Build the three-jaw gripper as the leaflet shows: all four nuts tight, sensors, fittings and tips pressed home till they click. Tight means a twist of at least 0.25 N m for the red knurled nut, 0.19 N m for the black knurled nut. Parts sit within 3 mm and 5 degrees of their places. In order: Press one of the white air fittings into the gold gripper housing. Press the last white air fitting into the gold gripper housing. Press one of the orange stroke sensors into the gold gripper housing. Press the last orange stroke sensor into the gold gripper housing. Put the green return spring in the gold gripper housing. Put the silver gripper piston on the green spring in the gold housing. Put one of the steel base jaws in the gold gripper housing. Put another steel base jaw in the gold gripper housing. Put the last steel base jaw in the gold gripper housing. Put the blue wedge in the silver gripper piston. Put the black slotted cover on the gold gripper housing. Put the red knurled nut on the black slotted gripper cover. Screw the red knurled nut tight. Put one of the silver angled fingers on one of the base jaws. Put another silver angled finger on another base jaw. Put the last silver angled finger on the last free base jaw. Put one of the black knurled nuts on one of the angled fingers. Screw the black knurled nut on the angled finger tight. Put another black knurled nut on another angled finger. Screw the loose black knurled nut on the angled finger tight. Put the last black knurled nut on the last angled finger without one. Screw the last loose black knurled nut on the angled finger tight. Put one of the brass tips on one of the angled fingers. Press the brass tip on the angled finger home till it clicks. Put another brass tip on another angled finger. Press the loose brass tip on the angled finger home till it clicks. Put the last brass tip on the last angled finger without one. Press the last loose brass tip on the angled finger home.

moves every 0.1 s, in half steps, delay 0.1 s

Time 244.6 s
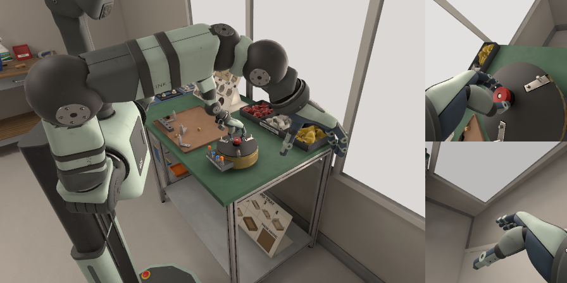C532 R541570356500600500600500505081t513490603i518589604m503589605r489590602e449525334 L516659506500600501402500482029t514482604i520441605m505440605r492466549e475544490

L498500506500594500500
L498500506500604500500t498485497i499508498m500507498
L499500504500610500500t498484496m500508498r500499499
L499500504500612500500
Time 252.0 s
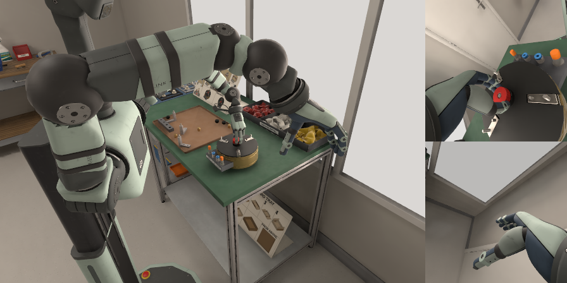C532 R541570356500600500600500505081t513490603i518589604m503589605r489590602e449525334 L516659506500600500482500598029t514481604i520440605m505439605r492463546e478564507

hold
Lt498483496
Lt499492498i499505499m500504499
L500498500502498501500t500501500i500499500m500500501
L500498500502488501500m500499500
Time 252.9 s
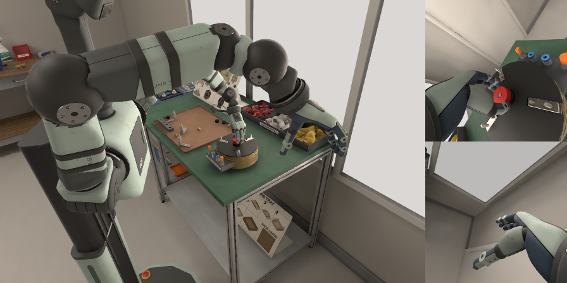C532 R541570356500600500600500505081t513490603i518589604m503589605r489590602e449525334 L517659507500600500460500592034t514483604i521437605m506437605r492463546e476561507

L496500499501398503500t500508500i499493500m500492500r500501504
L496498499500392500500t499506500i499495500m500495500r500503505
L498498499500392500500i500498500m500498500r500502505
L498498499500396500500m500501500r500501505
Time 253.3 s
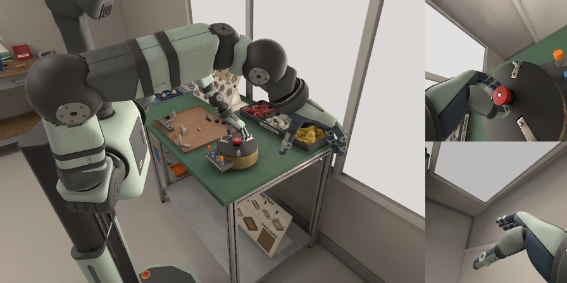C532 R541570356500600500600500505081t513490603i518589604m503589605r489590602e449525334 L516659507499600500407499538047t513490604i520431605m506430605r492465550e472551504

L501498498502400501500r500500504
L501498498503408499500
L501496498503414499500e530490409
L499498497500418500500
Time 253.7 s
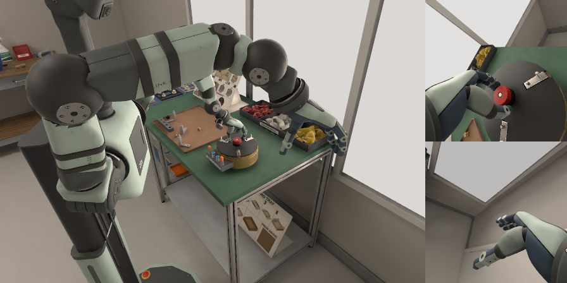C532 R541570356500600500600500505081t513490603i518589604m503589605r489590602e449525334 L516659507499600500409500459047t513490604i520431605m506431605r492466555e476544486

L499498497500416500500
L498500499500412500500
L500500500502404501500
L500502500502396501500
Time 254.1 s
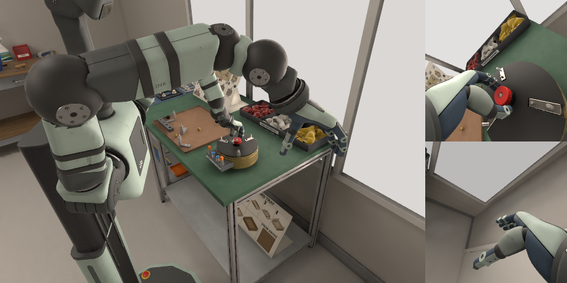C532 R541570356500600500600500505081t513490603i518589604m503589605r489590602e449525334 L516658507500600500453500412047t513490604i520431605m506431605r492466555e482547468

L500500500500390500500
L501500498500388500500
L498500499499390502500
L498500499499396502500
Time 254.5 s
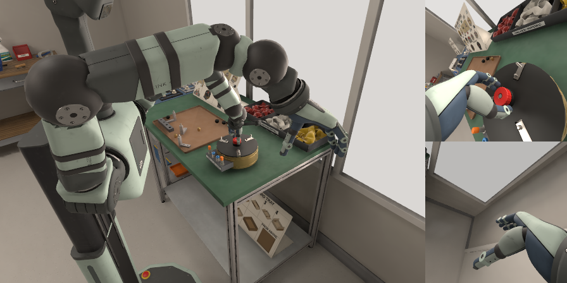C532 R541570356500600500600500505081t513490603i518589604m503589605r489590602e449525334 L517658507500600501524501403047t513490604i520431605m506431605r492466555e485552465

L498500499500418500500
L497500501500452500500
L496500501500478500500
hold
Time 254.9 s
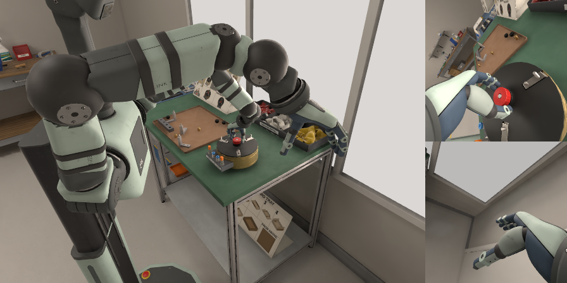C532 R541570356500600500600500505081t513490603i518589604m503589605r489590602e449525334 L517658507500600501568501427047t513490604i520431605m506431605r492466555e489559470

hold
hold
hold
L499498502498504499500t500496500i500503500m500503500
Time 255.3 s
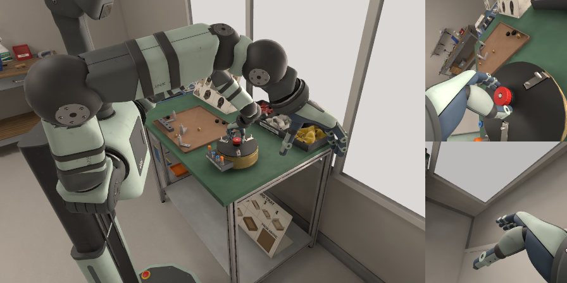C532 R541570356500600500600500505081t513490603i518589604m503589605r489590602e449525334 L517659506500600501569501428047t513490604i520431605m506431605r492466555e489560470

L499498502498510499500t500493500i500507500m500507500
L498498499500518500500t500490500i500510500m500510500
L496498499500526500500t500493499i500503499m500503499
L496498499500542500500t501483497i499507499m500507498r500500498
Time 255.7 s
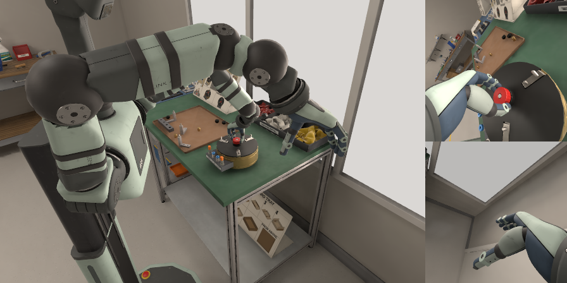C532 R541570356500600500600500505081t513490603i518589604m503589605r489590602e449525334 L517658507500600500562500421033t513484604i520439606m506438605r492466555e489559469

L497500501500560500500t501479495i499508498m499509497
L497498501500584500500t501480495i499509498r500500498
L497498503501602498500t501477493i499512497m500512496r500500498
L497500503501608498500r500500498
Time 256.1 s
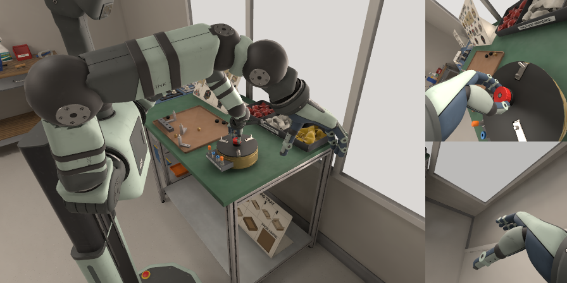C532 R541570356500600500600500505081t513490603i518589604m503589605r489590602e449525334 L517658506499600500513500401030t514481604i520439605m504439605r492466553e486553466

L499498502500608500500t501474491i499513497m500512496r500500498
L499498502498604499500t501472490i498514496m500513495r500500498
L499500502499598497500t501474491i498513497m500512496r500500498e484482549
L499500502501592498500t501476492r500500498
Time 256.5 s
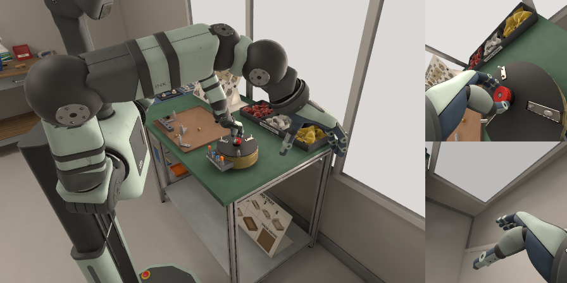C532 R541570356500600500600500505081t513490603i518589604m503589605r489590602e449525334 L516659506499600500439499421029t513481604i520439605m505439605r492466551e481546469

L499498502500586500500t501478493i499512497m500511497r500500498
L499500502498584499500t500480494i499511498m500510497r500499498
L499500502498588499500t500481495i499510498
L499500502500592500500t500482495m500509497
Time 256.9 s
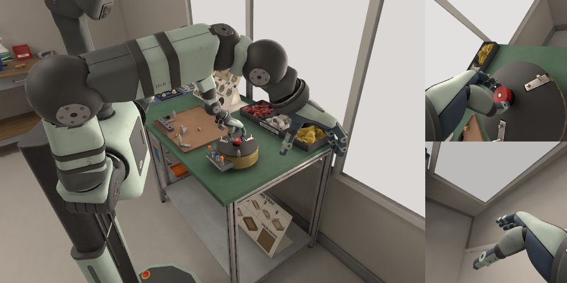C532 R541570356500600500600500505081t513490603i518589604m503589605r489590602e449525334 L516659507499600500403499475029t513481604i520439605m505439605r492465548e476544487

L500500500501598498500i498509498m500508498r500499499
L500500500501606498500t500483496
L498500499500610500500
L498500499500612500500t500482495i499509498
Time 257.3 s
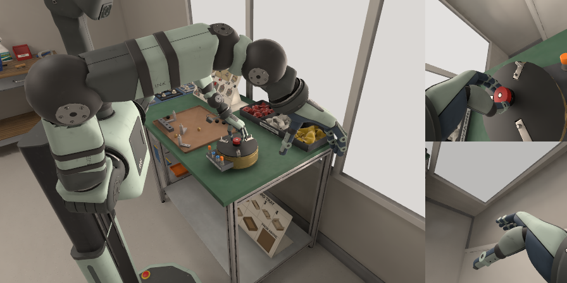C532 R541570356500600500600500505081t513490603i518589604m503589605r489590602e449525334 L516659507500600500412500548029t513482604i520439605m505440605r492464547e472550503

L498500499500608500500
L498500499500604500500
L497500501499576502500
L497500501501536503500
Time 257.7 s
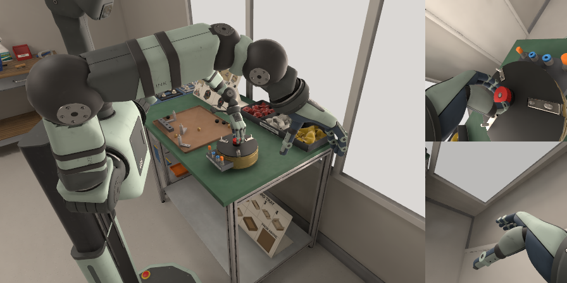C532 R541570356500600500600500505081t513490603i518589604m503589605r489590602e449525334 L517659507501600500471500596029t513481604i520439605m505439605r492464547e476561507

L496500499502514501500
L496500499502506501500t500481495i499511498m500509497
L498500499499506502500
L497500501499506502500
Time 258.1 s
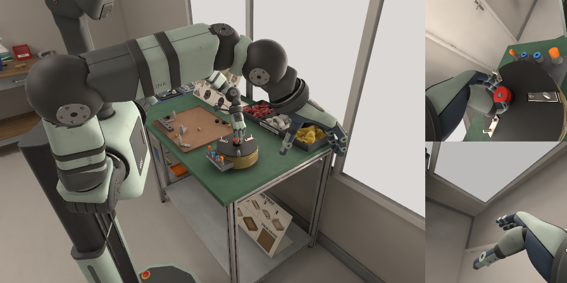C532 R541570356500600500600500505081t513490603i518589604m503589605r489590602e449525334 L517659507500600500482500598029t513481604i520439605m505439605r492464547e477564507

hold
Lt500482495
hold
hold
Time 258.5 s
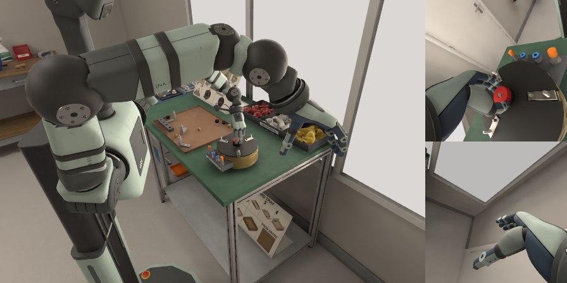C532 R541570356500600500600500505081t513490603i518589604m503589605r489590602e449525334 L517659507500600500484500599029t513481604i521439605m505439605r492464547e478565508

Lt500488497i499507498m500507498
L496498499500498500500t500496500i500502500m500502500
L496498499500488500500t500501500i500499500m500499500
L498500499502476501500
L498500499502456501500t501501500i500499500
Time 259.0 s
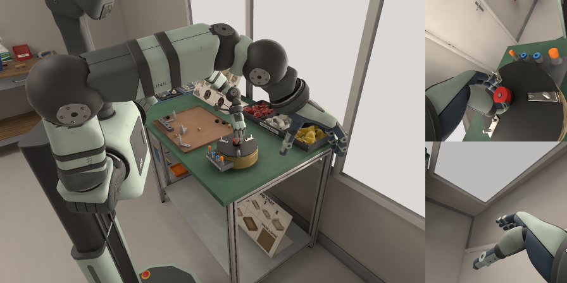C532 R541570356500600500600500505081t513490603i518589604m503589605r489590602e449525334 L517659507499600500480500598031t512482604i521438606m505438605r492464547e477564508

L498498499500436500500i500499500m500499500
L497498497501414498500t501503500i500497500m500497500
L497498497500398500500t501508500i499493500m500493500r500501503
L498496499500390500500t500507500r500502505
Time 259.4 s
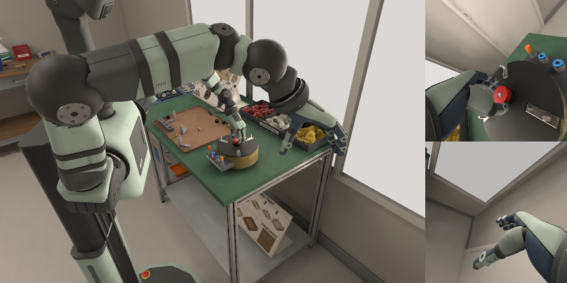C532 R541570356500600500600500505081t513490603i518589604m503589605r489590602e449525334 L517659507499600500438500578035t512484604i521436606m505436605r492464547e474556506

L498498499502390501500t500505500i499497500m500497500r500502506e499458458
L499498497502396501500r500501505
L501498498503402499500
L501498498501408498500r500500502e523480425
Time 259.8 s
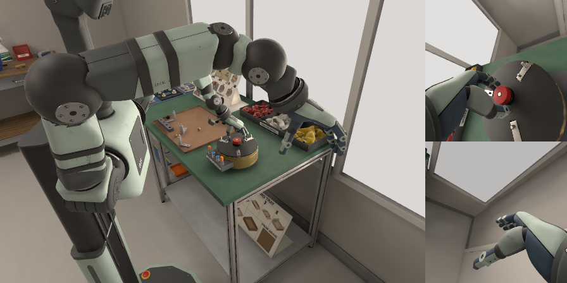C532 R541570356500600500600500505081t513490603i518589604m503589605r489590602e449525334 L516659507499600500400499508047t513490604i520431606m505431605r492466553e473547498

L499496497501414498500
L498498499500418500500r500500501
L501500498500416500500
L501500498502412501500
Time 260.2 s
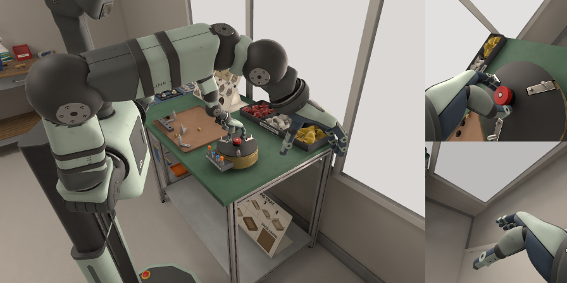C532 R541570356500600500600500505081t513490603i518589604m503589605r489590602e449525334 L516659507500600500416500445047t513490604i520431606m505431605r492466555e478544480

L500500500502406501500
L500500500499398502500
L500500500499390502500
L498500499500388500500
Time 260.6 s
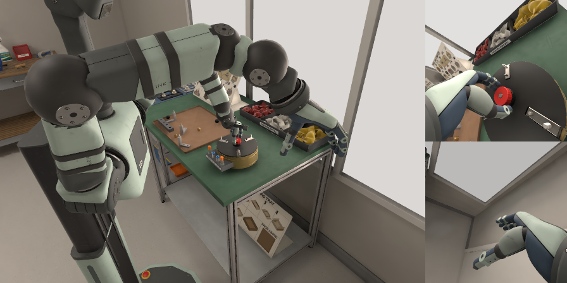C532 R541570356500600500600500505081t513490603i518589604m503589605r489590602e449525334 L517659507500600500471500404047t513490604i520431606m505431605r492466555e483548466

L498500499500392500500
L498500499500394500500
L498500499499418502500
L498500499499454502500
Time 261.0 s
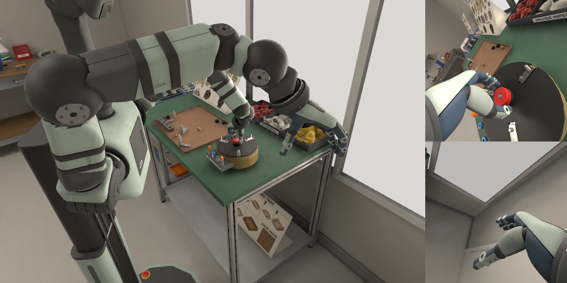C532 R541570356500600500600500505081t513490603i518589604m503589605r489590602e449525334 L517658507500600500552500414047t513490604i520431606m505431605r492466555e488556468

L496500501500480500500
L496498499500494500500
hold
hold
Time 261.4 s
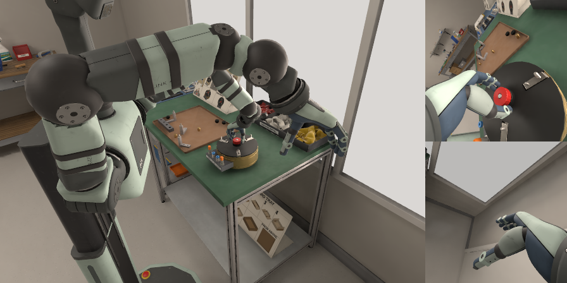C532 R541570356500600500600500505081t513490603i518589604m503589605r489590602e449525334 L517659507500600500569500428047t513490604i520431606m505431605r492466555e489560470

hold
L497500501500504500500t500496500i500503500m501504500
L497502501501510498500t500493500i500506500m501507500
L497500501501518498500t500490500i500509500m500507500
